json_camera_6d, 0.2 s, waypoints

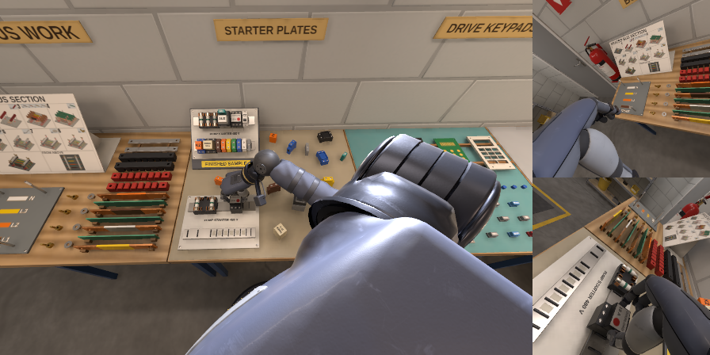R -106 77 734, -1 53 85, -100 1 -2, 21, tips 15 22 124, 15 72 126, 6 45 63, -10 42 56, -22 41 51. L -567 158 251, 0 54 84, 70 61 -39, 96, tips 15 12 123, 21 -106 124, 4 -106 125, -13 -107 122, -28 -104 102. Base. Head -44 57. Camera 727, 0 -54 -84
{"right": {"position": [-0.106, 0.077, 0.734], "rotation": [0.024, 0.849, -0.528, -1.000, 0.013, -0.025], "gripper": 0.021, "thumb": [0.015, 0.022, 0.124], "index": [0.015, 0.072, 0.126], "middle": [0.006, 0.045, 0.063], "ring": [-0.010, 0.042, 0.056], "little": [-0.022, 0.041, 0.051]}, "left": {"position": [-0.567, 0.158, 0.251], "rotation": [0.719, -0.587, 0.373, 0.695, 0.605, -0.387], "gripper": 0.096, "thumb": [0.015, 0.012, 0.123], "index": [0.021, -0.106, 0.124], "middle": [0.004, -0.106, 0.125], "ring": [-0.013, -0.107, 0.122], "little": [-0.028, -0.104, 0.102]}, "base": [0.000, 0.000, 0.000], "head": [-0.768, 1.003]}

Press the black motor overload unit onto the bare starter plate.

{"right": {"position": [-0.105, 0.081, 0.740], "rotation": [0.025, 0.848, -0.529, -1.000, 0.015, -0.023], "gripper": 0.006, "thumb": [0.019, 0.054, 0.113], "index": [0.020, 0.040, 0.114], "middle": [0.006, 0.045, 0.064], "ring": [-0.010, 0.043, 0.056], "little": [-0.021, 0.040, 0.053]}, "left": {"position": [-0.567, 0.158, 0.251], "rotation": [0.719, -0.587, 0.373, 0.695, 0.605, -0.388], "gripper": 0.096, "thumb": [0.015, 0.012, 0.123], "index": [0.021, -0.106, 0.124], "middle": [0.004, -0.106, 0.125], "ring": [-0.013, -0.107, 0.122], "little": [-0.028, -0.104, 0.102]}, "base": [0.000, 0.000, 0.001], "head": [-0.764, 1.003]}
